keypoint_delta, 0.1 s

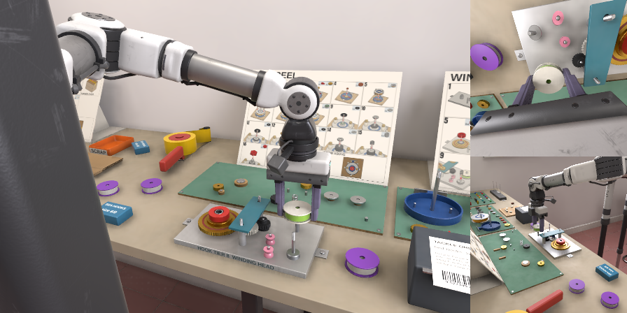R 104 356 570, 0 100 0, -94 0 35, 55. Base. Camera 411, -2 38 92, 100 5 0

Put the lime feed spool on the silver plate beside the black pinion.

R500504500490500504509500497 B500500500
